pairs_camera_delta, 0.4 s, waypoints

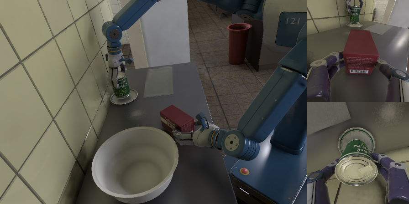R -163 -100 971, 2 79 61, -30 59 -75, 67, tips 0 -47 145, 12 37 147, -12 38 147. L 112 95 737, -49 -8 87, 80 -44 41, 60, tips 0 43 145, 12 -34 146, -12 -34 146. Camera 1335, -15 -81 -57

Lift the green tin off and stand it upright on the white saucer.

R: position x=+1 y=+1 z=+1 rotation rx=+0.0 ry=-0.3 rz=+0.2 grip=-15 thumb thumb_x=+0 thumb_y=+27 thumb_z=-4 index index_x=+0 index_y=-23 index_z=-4 middle middle_x=+0 middle_y=-21 middle_z=-4 | L: position x=+0 y=+0 z=+0 rotation rx=+0.1 ry=+0.0 rz=+0.1 grip=-15 thumb thumb_x=+0 thumb_y=-9 thumb_z=-1 index index_x=+0 index_y=+7 index_z=-1 middle middle_x=+0 middle_y=+7 middle_z=-1
